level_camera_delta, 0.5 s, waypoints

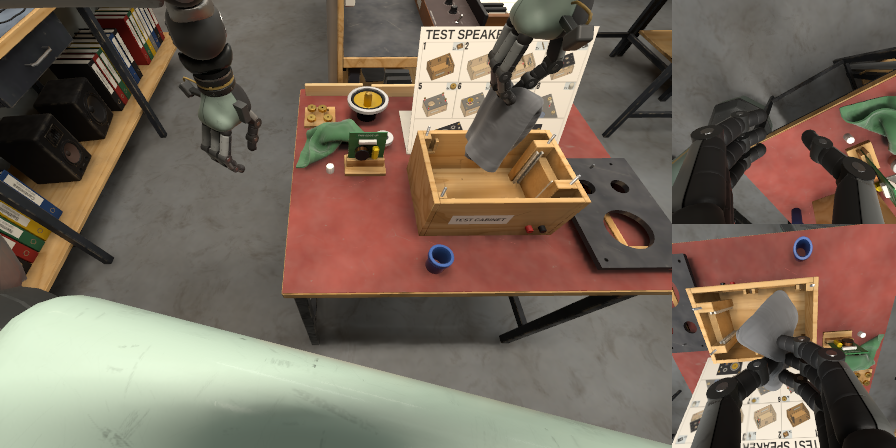R 283 287 443, 0 100 1, -100 0 -1, 5, tips 0 -16 145, 23 2 146, 0 8 147, -23 -1 145. L -195 434 445, -1 100 0, 56 1 83, 40, tips 0 30 145, 23 -28 146, 0 -28 146, -23 -28 147. Base. Camera 1404, 0 85 53, 100 0 0

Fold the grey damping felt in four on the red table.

R569515508500500500495t500506498i500499499m500495498r500500500 L500500500500500500499t500500500i500500500m500500500r500500500 B500500500
